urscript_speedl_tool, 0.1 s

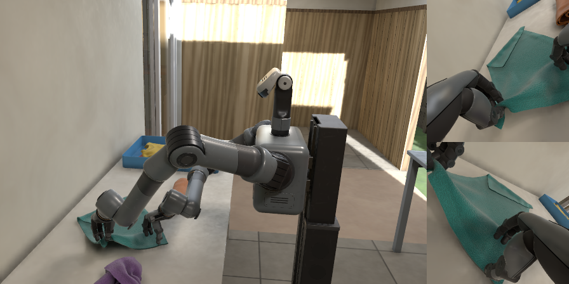R -207 778 1245, -3 100 4, -65 -5 76, 50, tips 17 13 123, 27 80 125, 6 80 124, -16 80 121. L -354 724 1145, -3 100 5, 56 6 -83, 1, tips 17 -42 121, 25 -59 124, 6 -61 124, -13 -55 121. Base. Camera 1605, 1 30 95, 100 -3 0

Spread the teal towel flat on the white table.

speedl(in_tool([0.004, -0.006, 0.032, 0.00, 0.00, 0.00]), a=5) # right
rq_move(123) # right
set_thumb([0.000, 0.000, 0.000]) # right
set_index([0.000, 0.000, 0.000]) # right
set_middle([0.000, 0.000, 0.000]) # right
set_ring([0.000, 0.000, 0.000]) # right
speedl(in_tool([0.000, 0.000, 0.000, 0.00, 0.00, 0.00]), a=5) # left
rq_move(255) # left
set_thumb([0.000, 0.000, 0.000]) # left
set_index([0.000, 0.000, 0.000]) # left
set_middle([0.000, 0.000, 0.000]) # left
set_ring([0.000, 0.000, 0.000]) # left
set_base([0.000, 0.000, 0.00])
